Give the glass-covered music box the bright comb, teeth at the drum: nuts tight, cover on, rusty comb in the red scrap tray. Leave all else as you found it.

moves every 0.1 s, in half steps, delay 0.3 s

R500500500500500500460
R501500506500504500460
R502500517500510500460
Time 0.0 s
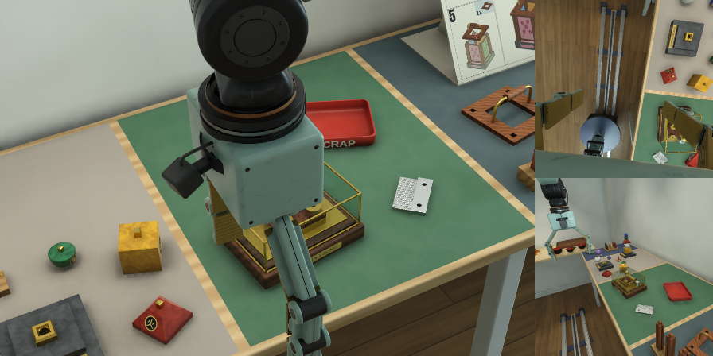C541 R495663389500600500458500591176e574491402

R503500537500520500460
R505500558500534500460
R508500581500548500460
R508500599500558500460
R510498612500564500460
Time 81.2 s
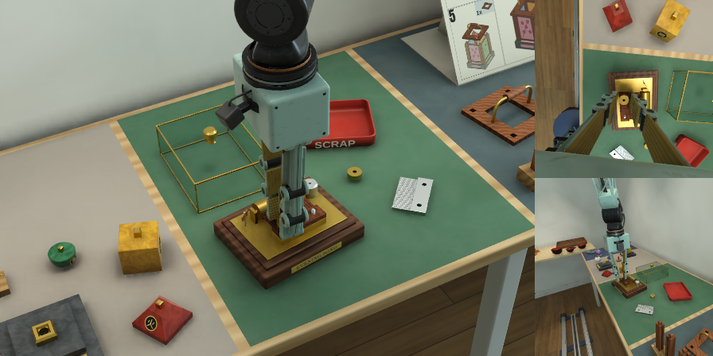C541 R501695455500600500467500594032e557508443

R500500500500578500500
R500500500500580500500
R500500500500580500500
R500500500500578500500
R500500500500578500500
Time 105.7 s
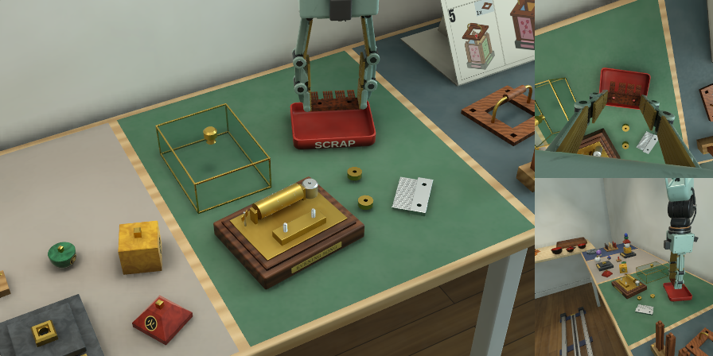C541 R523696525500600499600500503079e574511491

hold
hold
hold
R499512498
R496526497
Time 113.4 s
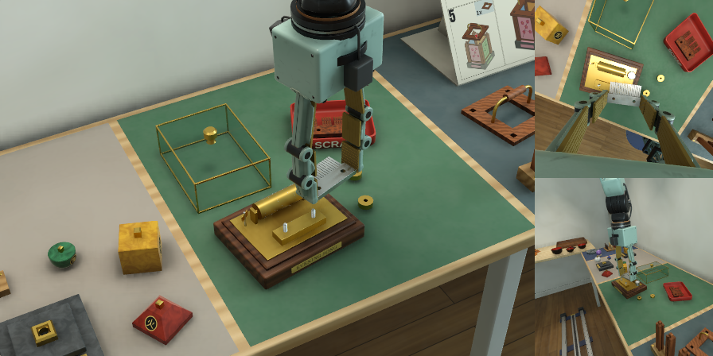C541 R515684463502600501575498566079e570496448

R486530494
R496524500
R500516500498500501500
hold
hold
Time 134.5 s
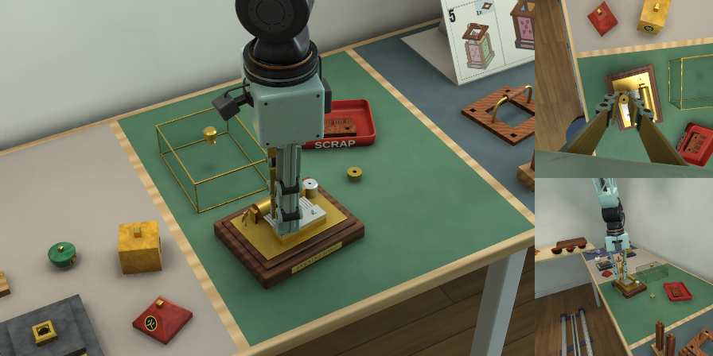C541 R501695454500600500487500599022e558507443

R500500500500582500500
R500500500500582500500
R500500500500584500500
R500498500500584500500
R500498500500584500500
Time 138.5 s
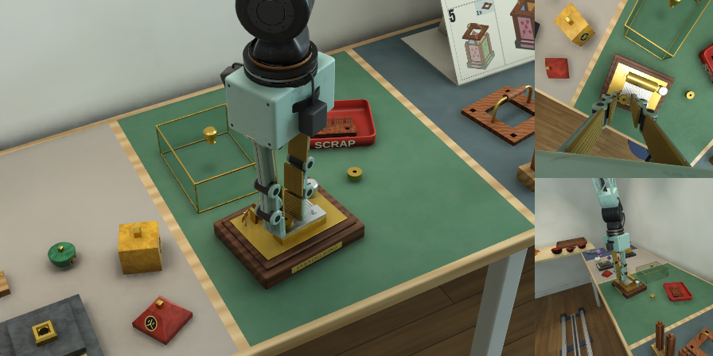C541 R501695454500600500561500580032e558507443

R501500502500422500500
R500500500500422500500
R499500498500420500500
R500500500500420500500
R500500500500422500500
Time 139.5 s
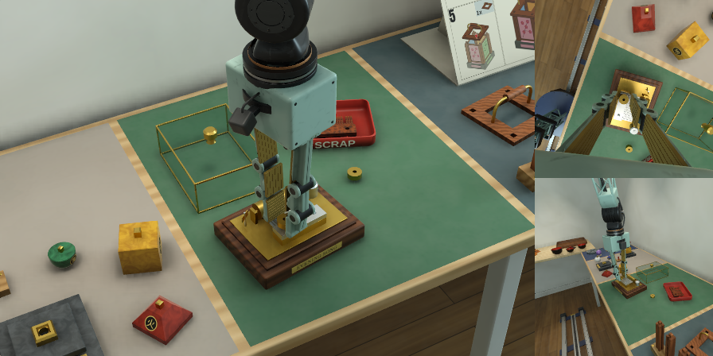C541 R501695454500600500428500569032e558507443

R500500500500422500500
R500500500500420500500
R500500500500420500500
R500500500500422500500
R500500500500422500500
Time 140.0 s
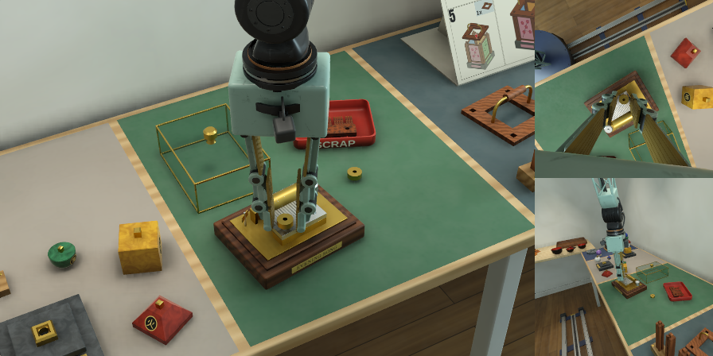C541 R501695454500600500400500503032e558507443

R500500500500424500500
R500500500500440500500
R500500500500458500500
R500500500500478500500
hold
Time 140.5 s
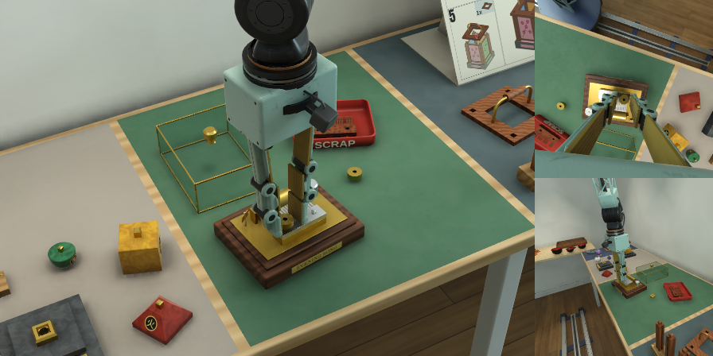C541 R501695454500600500423500436032e558507443

hold
R500500500500500500468
hold
hold
hold
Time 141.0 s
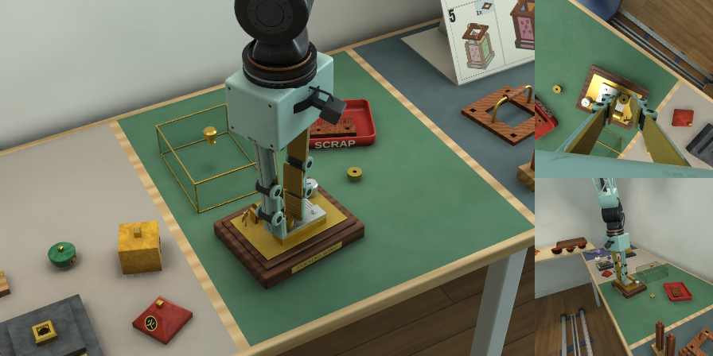C541 R501695454500600500438500422032e558507443

hold
hold
R500500500500504500500
R500500500500522500500
R500500500500544500500
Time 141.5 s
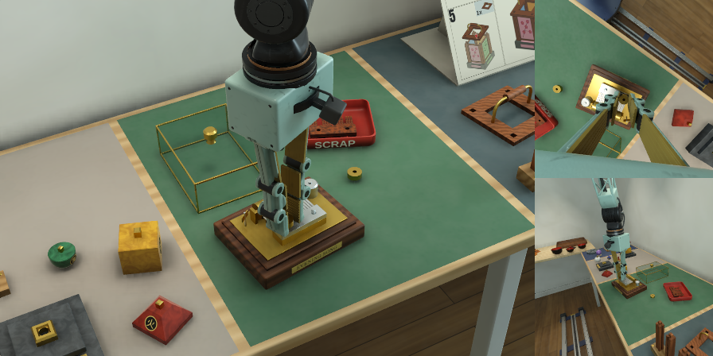C541 R501695454500600500438500422022e558507443

R500500500500564500500
R500500500500578500500
R500500500500582500500
R500500500500582500500
R500500500500582500500
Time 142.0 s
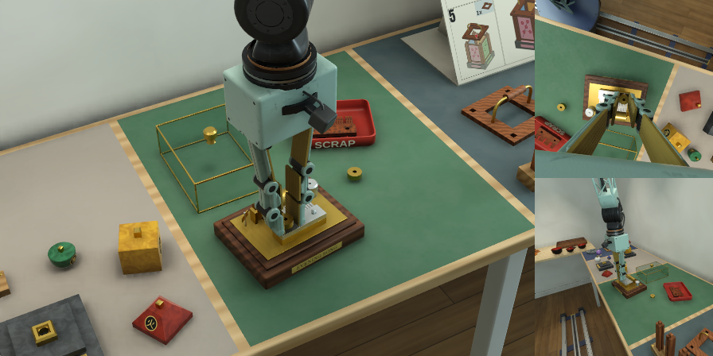C541 R501695454500600500414500449022e558507443

R500500500500584500500
R500500500500584500500
R500500500500582500500
R500500500500582500500
R500500500500582500500
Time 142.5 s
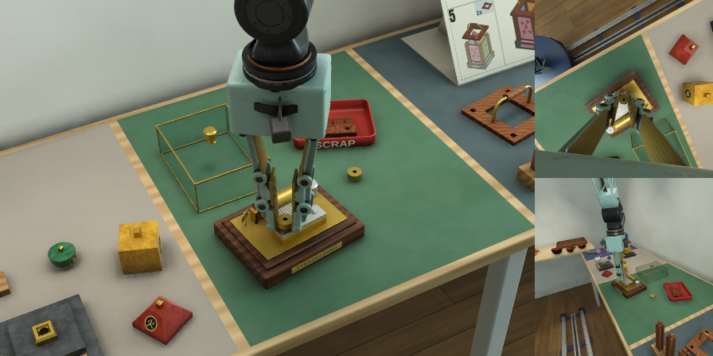C541 R501695454500600500403500524022e558507443

R500500500500584500500
R500500500500584500500
R500500500500582500500
R500500500500582500500
R500500500500582500500
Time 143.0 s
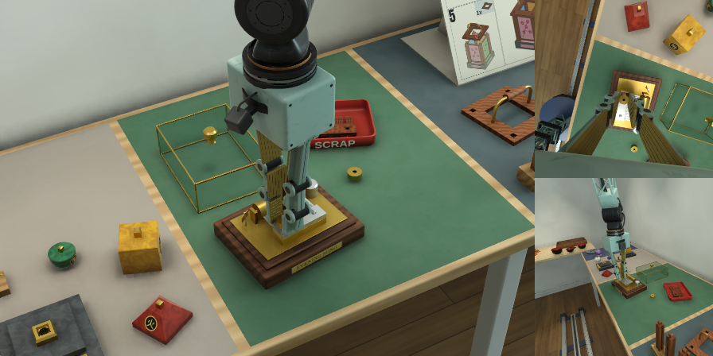C541 R501695454500600500446500584022e558507443

R500500500500584500500
R500500500500584500500
R500500500500582500500
R500500500500582500500
R500500500500582500500
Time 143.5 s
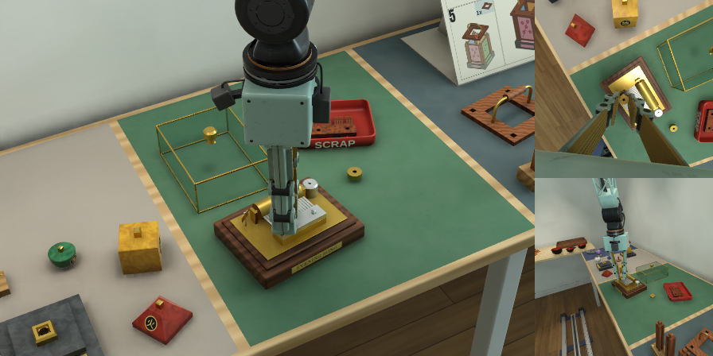C541 R501695454500600500520500598022e558507443

R500500500500584500500
R500500500500582500500
R500500500500582500500
R500500500500584500500
R500498500500584500500
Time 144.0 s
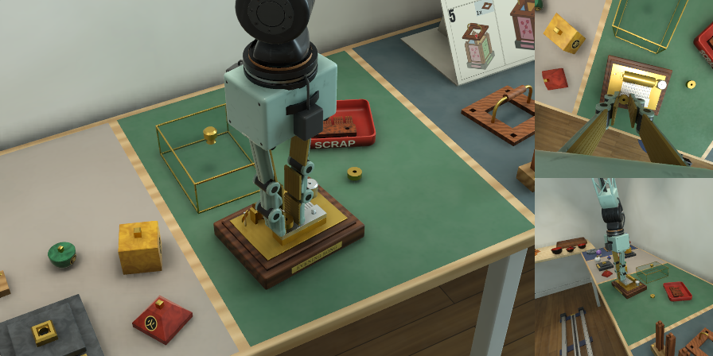C541 R501695454500600500582500557022e558507443

R500498500500582500500
R500498500500582500500
R500498500500584500500
R500498500500584500500
R500498500500582500500
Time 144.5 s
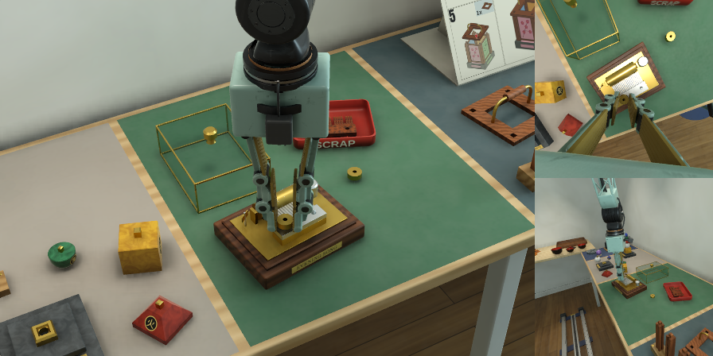C541 R501695454500600500599500485022e558507443

R500498500500582500500
R500498500500580500500
R500498500500564500500
R500498500500544500510
R500498500500524500500
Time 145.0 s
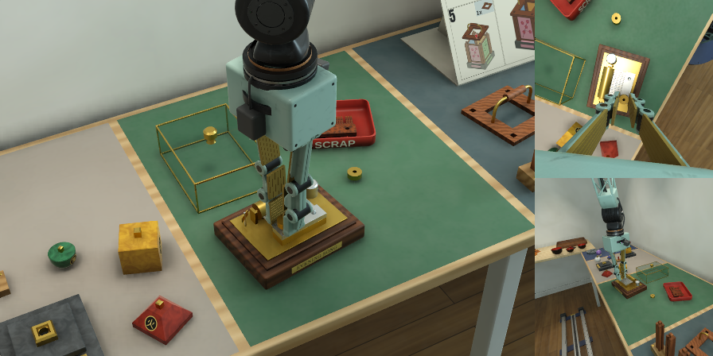C541 R501695454500600500561500421022e558507443

hold
hold
hold
hold
R500500500500496500500
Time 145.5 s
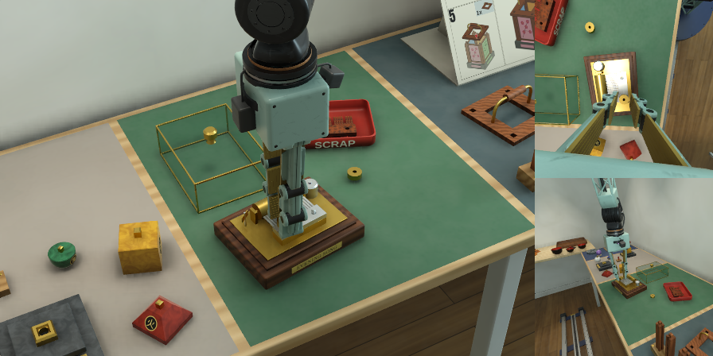C541 R501695454500600500536500407032e558507443

R500500500500478500500
R500500500500458500500
R500500500500438500500
R500500500500426500500
R500500500500422500500
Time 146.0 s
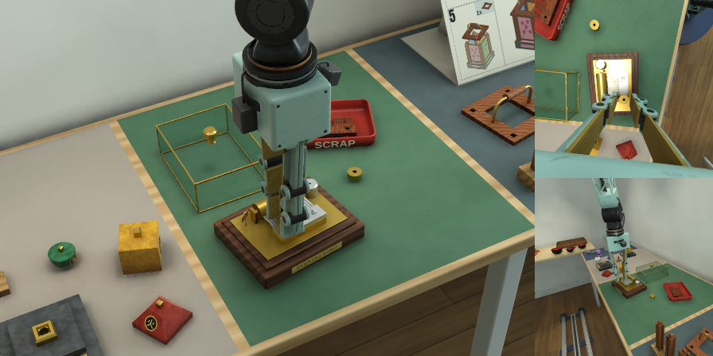C541 R501695454500600500546500411032e558507443

R500500500500422500500
R500500500500420500500
R500500500500420500500
R500500500500420500500
R500500500500422500500
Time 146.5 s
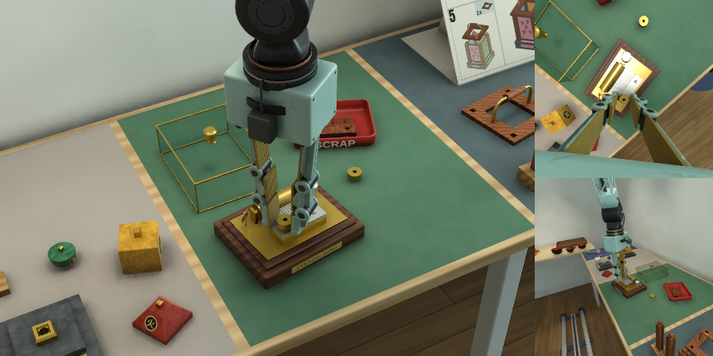C541 R501695454500600500592500460032e558507443

R500500500500422500500
R500500500500420500500
R500500500500420500500
R500500500500422500500
R500500500500422500500
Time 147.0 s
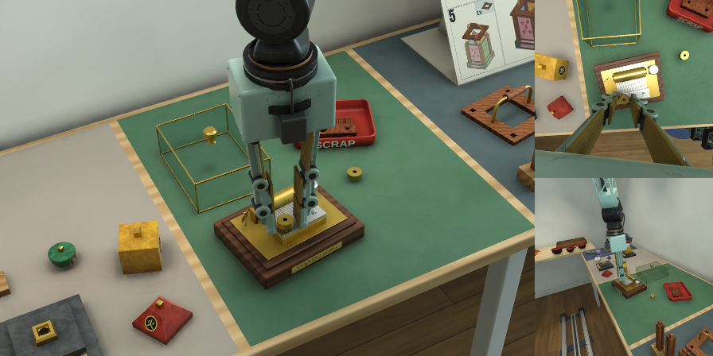C541 R501695454500600500595500532032e558507443

R500500500500420500500
R500500500502420499500
R501500502502422499500
R500500500500422500500
R500500500500420500500
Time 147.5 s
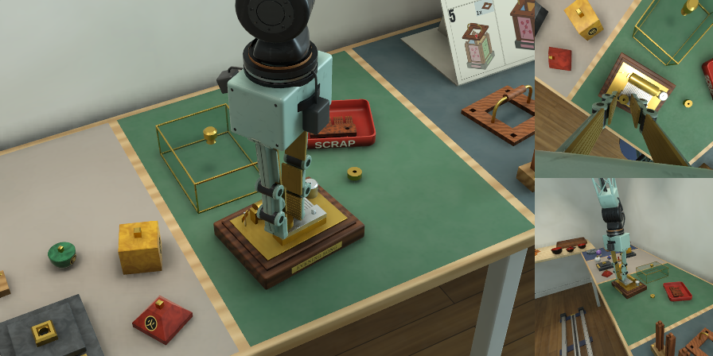C541 R501695454500600500549500587032e558507443

R500500500500420500500
R500500500500422500500
R500500500500422500500
R500500500500420500500
R500500500500420500500
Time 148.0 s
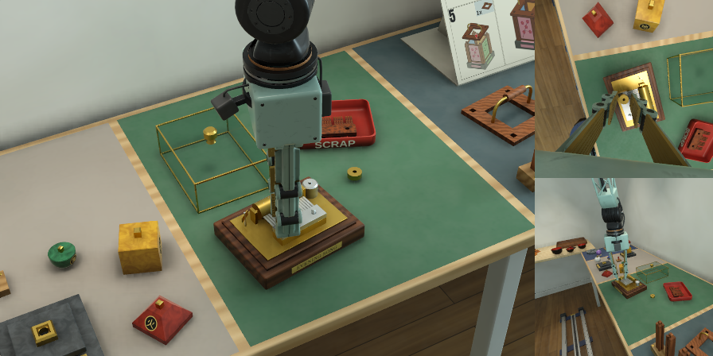C541 R501695455500600500478500598032e558507443

R500500500500422500500
R500500500500422500500
R500500500500422500500
R500500500500420500500
R500500500500420500500
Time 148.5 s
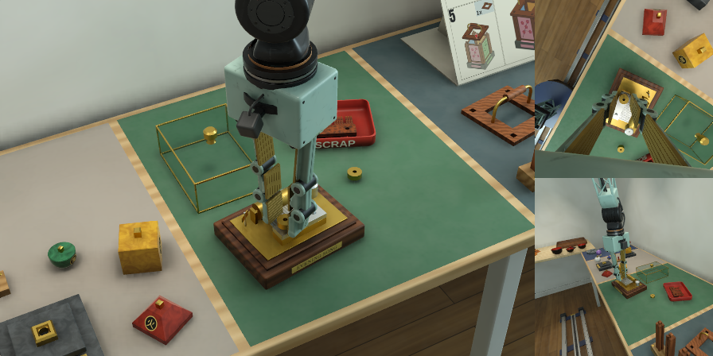C541 R501695454500600500419500558032e558507443

R500500500500422500500
R500500500500420500500
R500500500500420500500
R498500501500420500500
R498500501500422500500
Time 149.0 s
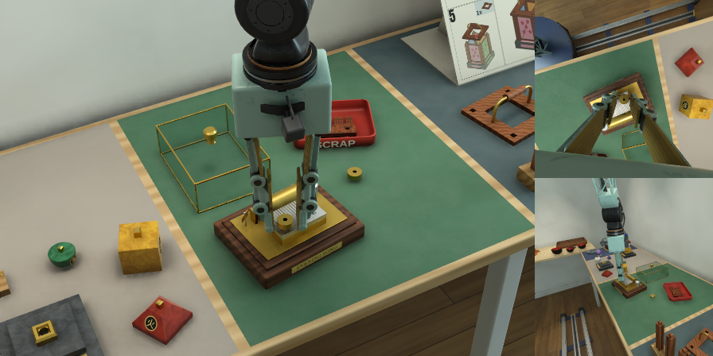C541 R501695455500600500401500489032e558507443

R500500500500424500500
R500500500500438500500
R500500500500458500500
R500500500500478500500
hold
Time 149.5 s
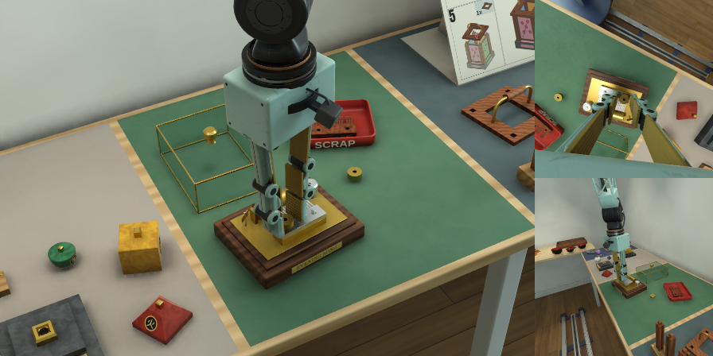C541 R501695455500600500432500426032e558507443

hold
R500500500500502500468
hold
hold
hold
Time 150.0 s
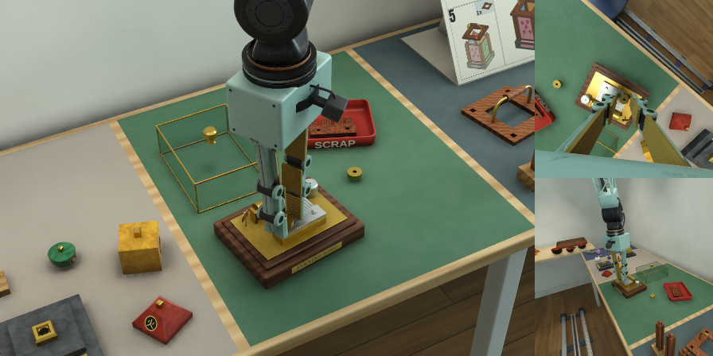C541 R501695455500600500443500418032e558507443

hold
hold
R500500500500502500500
R500500500500522500500
R502500499500544500500
R502500499500564500500
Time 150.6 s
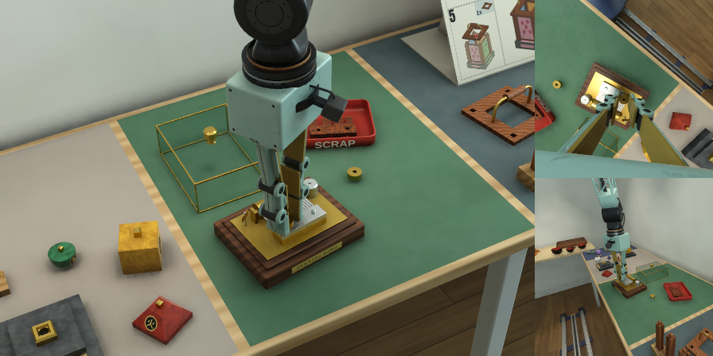C541 R501695455500600500443500418022e558507443

R502500499500576500500
R500500500500582500500
R500500500500584500500
R500500500500582500500
R499500498500582500500
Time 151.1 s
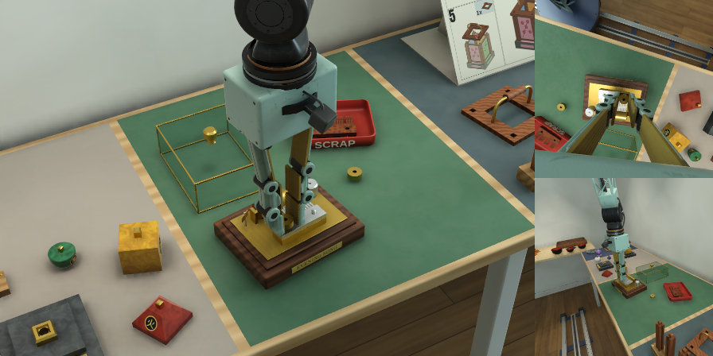C541 R501695455500600500414500449022e558507443

R499500498500584500500
R499500498500584500500
R500500500500582500500
R500500500500582500500
R499500498500584500500
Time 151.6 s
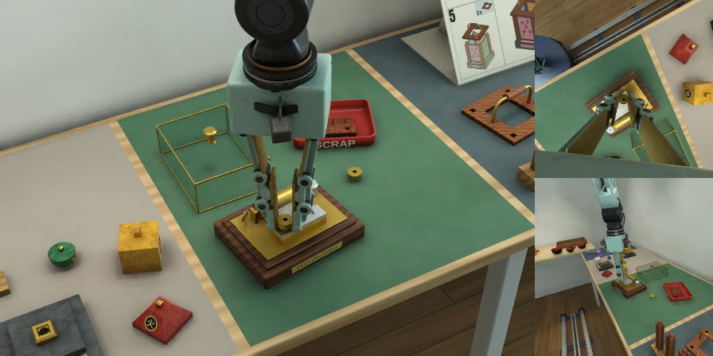C541 R501695455500600500403500524022e558507443

R499500498500584500500
R499500498500582500500
R500500500498582501500
R500500500500582500500
R500500500500584500500
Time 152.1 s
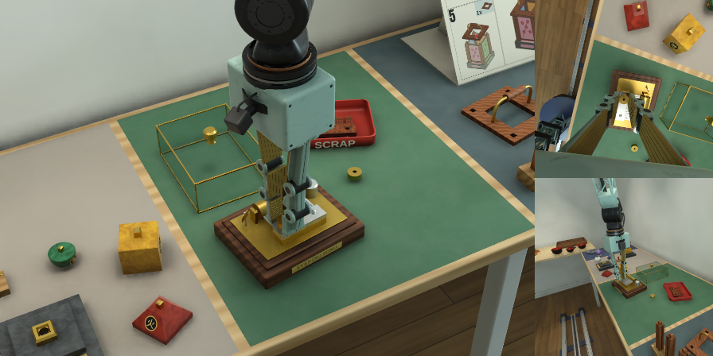C541 R501695455500600500446500584022e558507443

R499500498500584500500
R500500500500582500500
R500500500500582500500
R500500500500582500500
R500500500500584500500
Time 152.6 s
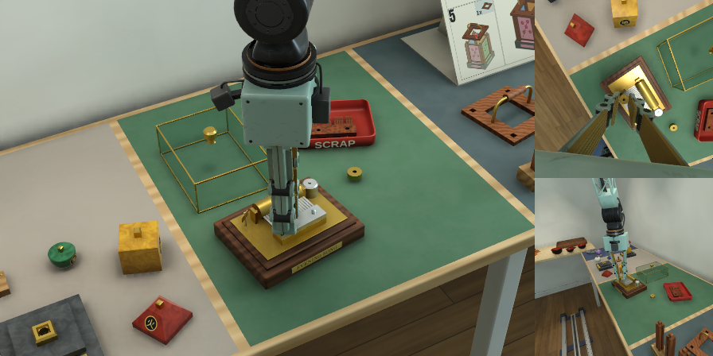C541 R501695454500600500520500598022e558507443

R500500500500584500500
R500500500500584500500
R500500500500582500500
R500498500500582500500
R500498500500582500500
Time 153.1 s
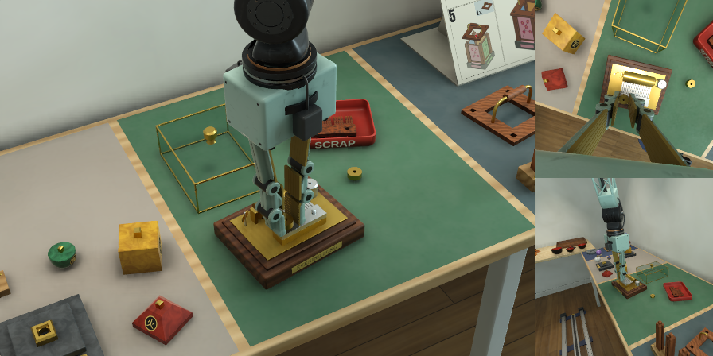C541 R501695454500600500582500557022e558507443

R500498500500582500500
R500498500500582500500
R500498500500584500500
R500498500500584500500
R500498500500584500500
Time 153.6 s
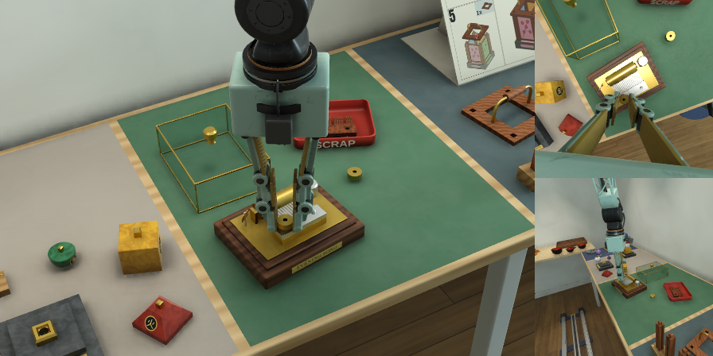C541 R501695454500600500599500485022e558507443

R500498500500580500500
R500498500500564500500
R500498500500544500510
R500498500500524500500
hold
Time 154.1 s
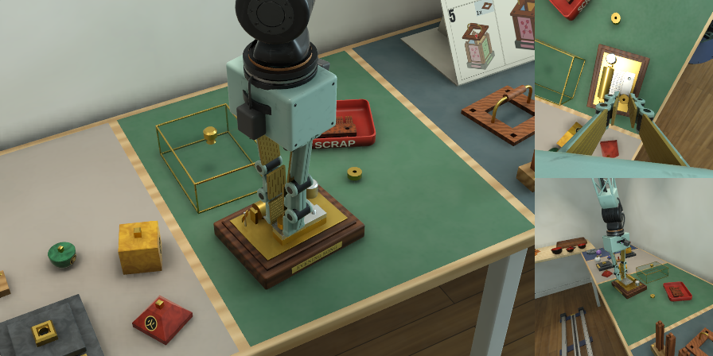C541 R501695454500600500561500421022e558507443

hold
R500502500500496500500
R500502500500478500500
R500500500500456500500
R502500499500436500500
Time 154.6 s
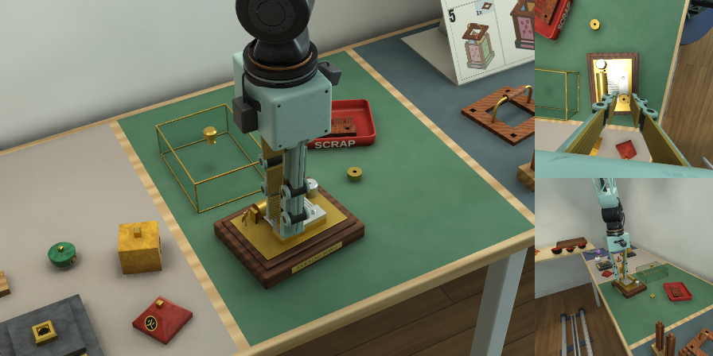C541 R501695454500600500543500410032e558507443

R500500500500422500500
R500500500500416500500
R500500500500418500500
R500500500500418500500
R500500500500416500500
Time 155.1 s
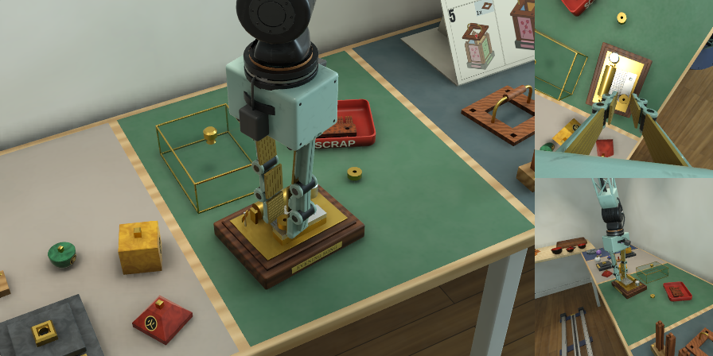C541 R501695454500600500577500436032e558507443

R500500500500416500500
R500500500502418499500
R500500500502418499500
R500500500500418500500
R500500500500418500500
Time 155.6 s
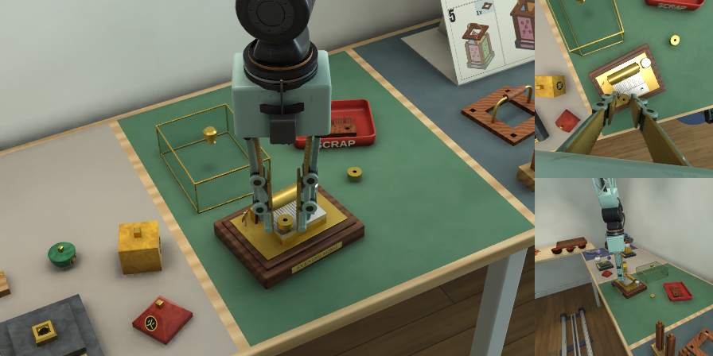C541 R501695454500600500600500508032e558507443

R500500500500418500500
R500500500500418500500
R501500502500418500500
R500500500500418500500
R499500498500418500500
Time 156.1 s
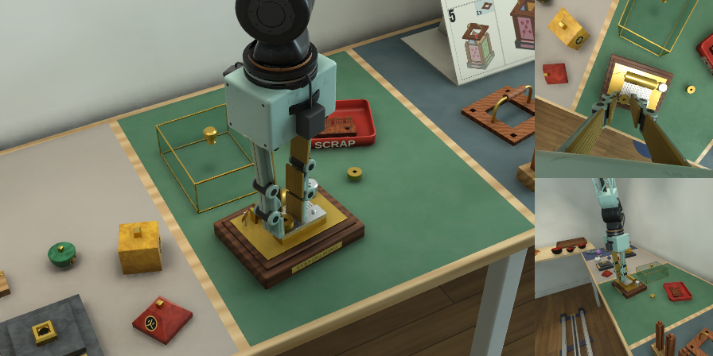C541 R501695454500600500567500575032e558507443

R500500500500418500500
R500502500500418500500
R500502500500418500500
R500500500500418500500
R500498500500418500500
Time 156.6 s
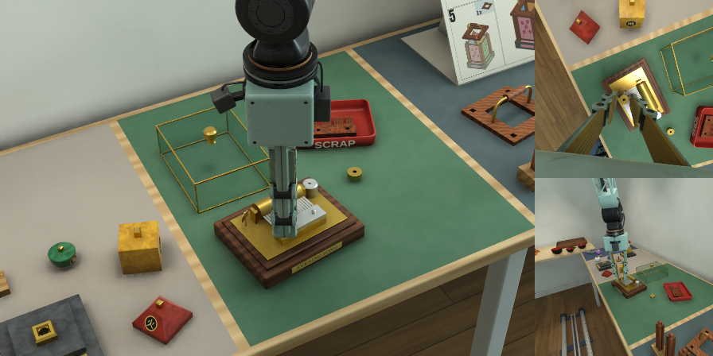C541 R501695454500600500497500600032e558507443

R500500500500416500500
R500502500500418500500
R500500500500418500500
R500500500500418500500
R500500500500416500500
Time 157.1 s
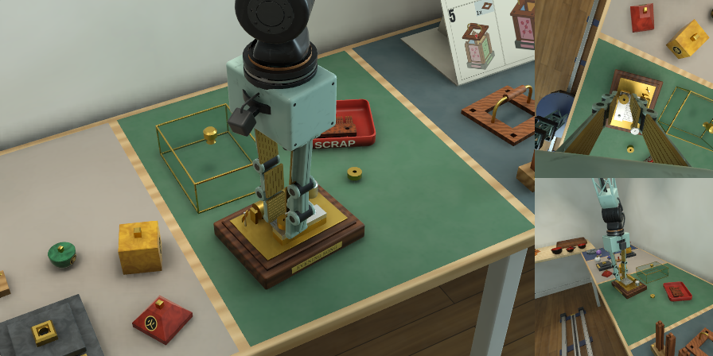C541 R501695454500600500429500570032e558507443

R500500500500416500500
R500500500500418500500
R500500500501418502500
R500500500500418500500
R500500500500418500500
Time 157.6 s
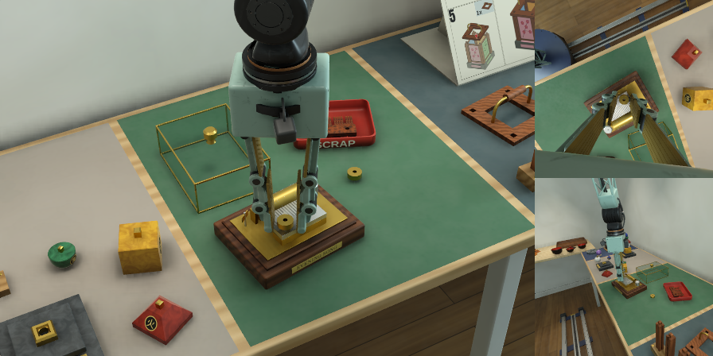C541 R501695454500600500400500501032e557508443

R500502500500420500500
R500500500500436500500
R500498500500456500500
R500500500500478500500
hold
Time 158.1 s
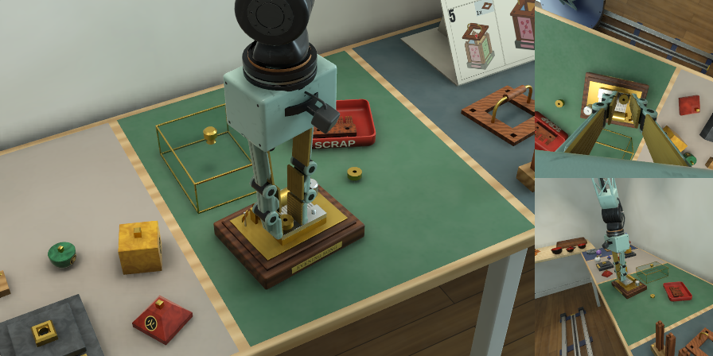C541 R501695454500600500426500432032e557508443

hold
hold
R500500500500500500468
hold
hold
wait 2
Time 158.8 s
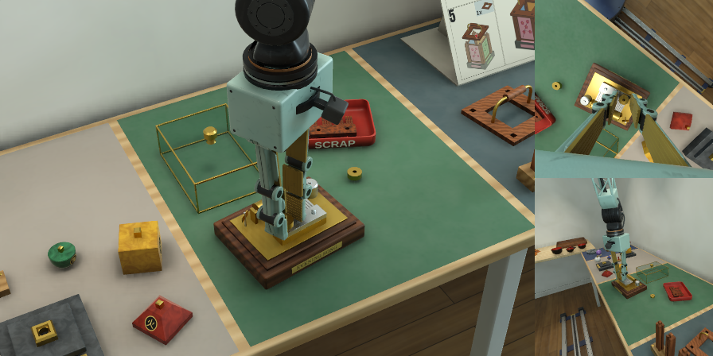C541 R501695454500600500442500419032e557508443

hold
R500500500500512500500
R498500501500534500500
R498500501500556500500
R498500501500572500500
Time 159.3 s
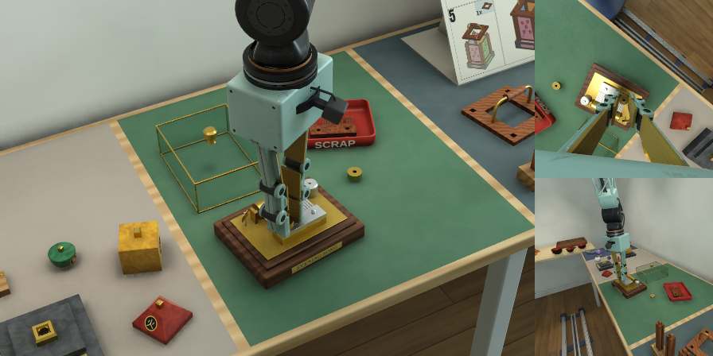C541 R501695454500600500442500419022e557508443

R498500501500580500500
R498500501500582500500
R500500500500584500500
R500500500500584500500
R500500500500584500500
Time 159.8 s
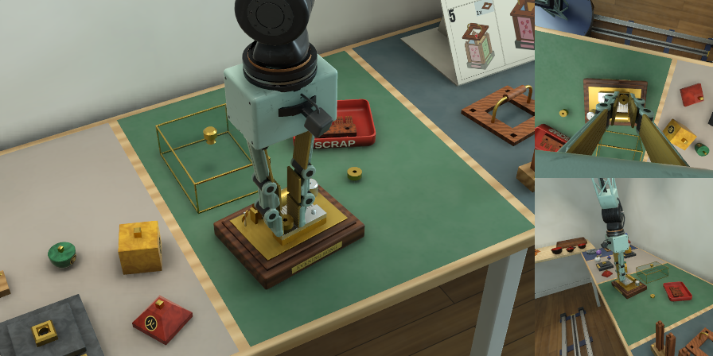C541 R501695454500600500409500458022e557508443

R500500500500582500500
R500500500500582500500
R500500500500582500500
R501500502500582500500
R501500502500584500500
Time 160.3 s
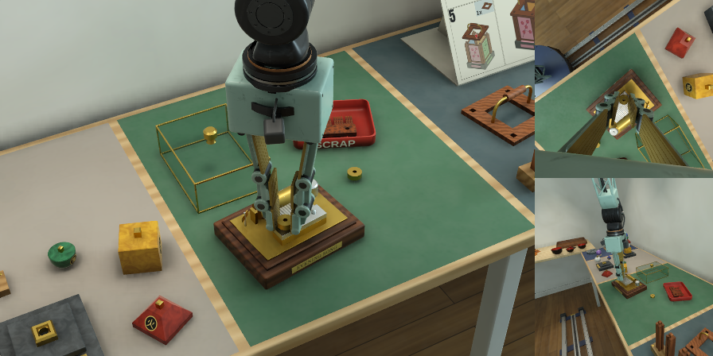C541 R501695454500600500406500533022e557508443

R500498500500584500500
R500498500500582500500
R500498500500582500500
R500498500500584500500
R500498500500584500500
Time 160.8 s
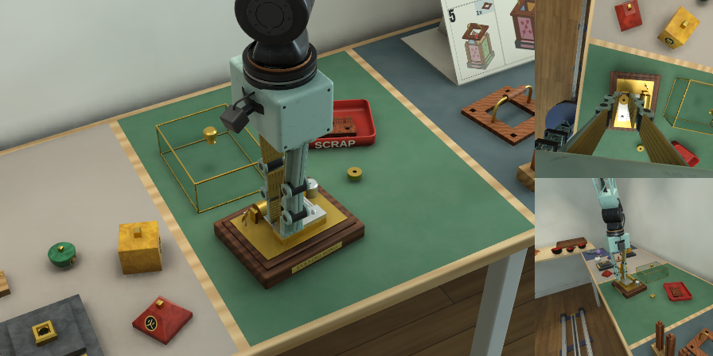C541 R501695454500600500455500589022e557508443

R500498500500584500500
R500498500500582500500
R500498500500582500500
R500498500500582500500
R500498500500584500500
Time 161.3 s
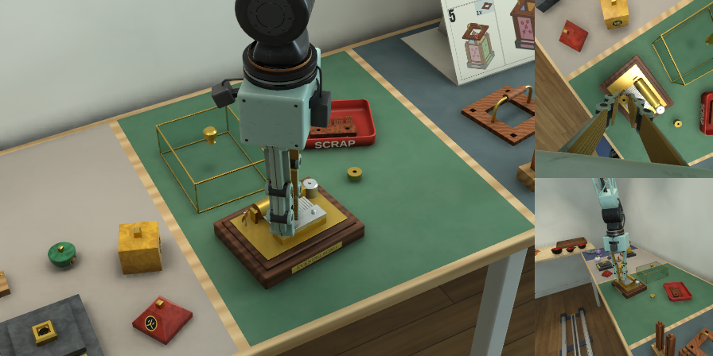C541 R501695455500600500530500595022e557508443

R500498500500584500500
R500498500500584500500
R500498500500582500500
R500498500500582500500
R500498500500584500500
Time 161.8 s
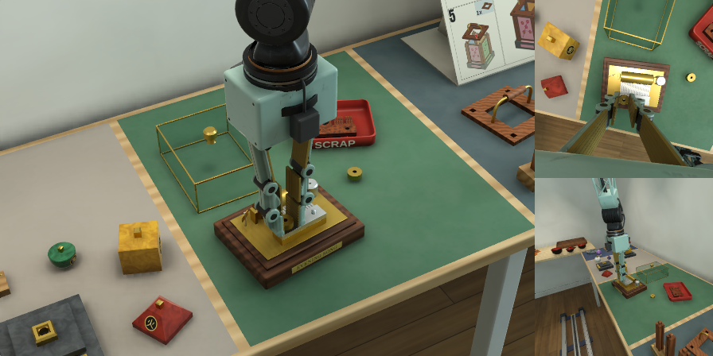C541 R501695455500600500588500548022e557508443

R500498500500584500500
R500498500500582500500
R500498500500582500500
R500498500500574500500
R500498500500558500500
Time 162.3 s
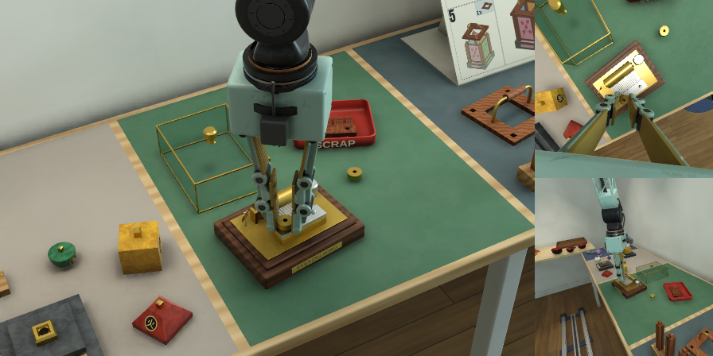C541 R501696455500600500597500474022e557508443

R500498500500538500500
hold
hold
R500498500500502500500
hold
